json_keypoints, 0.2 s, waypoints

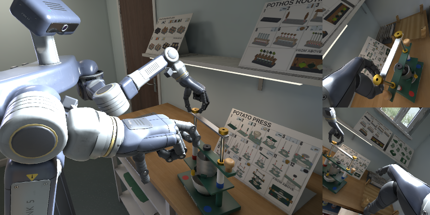R 380 -351 439, 36 24 -90, 84 34 43, 96, tips 15 -12 123, 24 105 124, 7 106 126, -10 40 66, -21 39 60. L 527 85 356, -1 0 -100, -94 35 1, 30, tips 17 -24 124, 24 -69 125, 6 -69 125, -10 -40 59, -21 -40 53. Base. Camera 358 -678 675, 4 93 -37, 100 -6 -6
{"right": {"points": [336.0, -380.3, 547.4, 331.0, -370.9, 414.5, 428.0, -331.3, 464.3], "thumb": [14.8, -11.9, 123.0], "index": [23.8, 105.3, 124.5], "middle": [6.5, 106.4, 125.6], "ring": [-9.8, 40.2, 65.9], "little": [-21.1, 38.7, 59.8]}, "left": {"points": [528.0, 85.1, 476.3, 503.8, 93.9, 356.5, 550.4, 76.4, 356.1], "thumb": [16.7, -24.2, 124.4], "index": [23.5, -68.7, 124.5], "middle": [6.4, -69.2, 124.6], "ring": [-9.5, -40.0, 58.9], "little": [-21.4, -39.7, 53.5]}, "base": [0.0, 0.0, 0.000]}

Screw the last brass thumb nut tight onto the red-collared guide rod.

{"right": {"points": [336.5, -379.6, 547.4, 331.5, -370.4, 414.6, 428.4, -330.7, 464.3], "thumb": [14.9, -12.0, 123.0], "index": [23.8, 105.5, 124.4], "middle": [6.5, 106.6, 125.6], "ring": [-9.9, 40.3, 65.1], "little": [-21.3, 39.1, 59.5]}, "left": {"points": [528.2, 84.7, 476.8, 501.7, 81.6, 357.1, 552.7, 87.3, 356.6], "thumb": [15.7, -25.4, 124.4], "index": [23.6, -68.8, 125.0], "middle": [6.4, -68.7, 125.0], "ring": [-9.6, -40.0, 62.4], "little": [-21.3, -39.2, 56.5]}, "base": [0.0, -0.1, 0.000]}
